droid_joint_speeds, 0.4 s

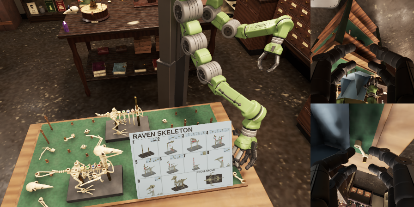R joints 27 27 20 49 134 90 72, 592 -552 74, 15 -44 -89, 58 76 -28, 22, tips 18 -19 146, 18 19 147, -18 19 147, -18 -19 147. L joints -4 -18 72 63 152 145 -41, 477 52 192, 0 -46 -89, 100 1 -1, 24, tips 18 20 147, 18 -20 146, -18 -19 146, -18 19 146. Torso joints 836. Base. Camera 640 -1197 979, -45 57 -69, 80 59 -4

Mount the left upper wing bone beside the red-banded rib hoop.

[0.02, 0.03, -0.03, -0.03, 0.03, -0.06, 0.00, 0.82, 0.000, 0.000, 0.000, 0.000, 0.000, 0.000, 0.000, 0.000, 0.000, 0.000, 0.000, 0.000, 0.00, 0.00, 0.00, 0.00, 0.00, 0.00, 0.00, 0.81, 0.000, 0.000, 0.000, 0.000, 0.000, 0.000, 0.000, 0.000, 0.000, 0.000, 0.000, 0.000, 0.000, 0.000, 0.000, 0.000]
